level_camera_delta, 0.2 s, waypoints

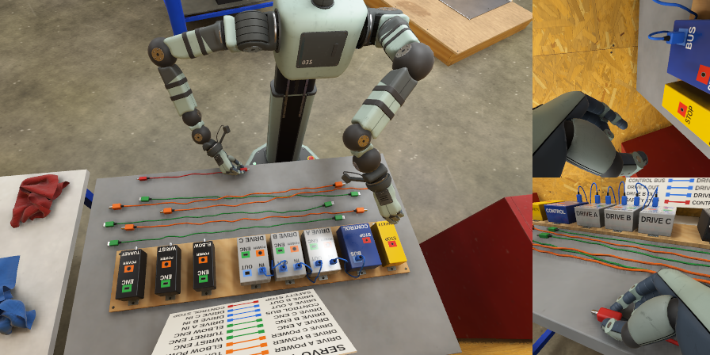R -57 945 568, 73 67 9, 12 0 -99, 2, tips 13 29 104, 14 50 105, 5 37 55, -8 34 50. L 400 745 310, 66 75 3, -5 0 100, 20, tips 12 -16 104, 12 -63 106, 5 -36 62, -8 -34 56. Base. Camera 1778, 4 87 49, 100 -4 0

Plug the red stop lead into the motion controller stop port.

R500450500501499500499t501510496i501489496m500501498r500501498 L508502498500512500501t500501500i500499500m500500500r500500500 B500500500
